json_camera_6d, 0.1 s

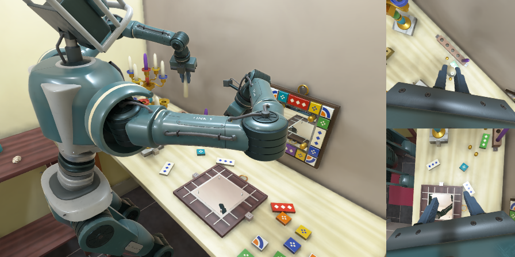R 118 -8 893, -37 64 67, 54 -44 72, 61. L -33 -228 1167, 9 58 81, 96 17 -23, 18. Base. Camera 707, 1 -85 -53
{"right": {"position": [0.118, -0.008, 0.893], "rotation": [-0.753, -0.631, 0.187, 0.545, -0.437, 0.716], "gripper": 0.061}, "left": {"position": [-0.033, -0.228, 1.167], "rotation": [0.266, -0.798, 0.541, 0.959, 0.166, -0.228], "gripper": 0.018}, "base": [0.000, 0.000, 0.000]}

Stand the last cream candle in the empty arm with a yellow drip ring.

{"right": {"position": [0.118, -0.008, 0.893], "rotation": [-0.753, -0.631, 0.188, 0.545, -0.437, 0.716], "gripper": 0.061}, "left": {"position": [-0.074, -0.241, 1.119], "rotation": [0.132, -0.809, 0.573, 0.991, 0.099, -0.089], "gripper": 0.012}, "base": [0.000, 0.000, 0.000]}
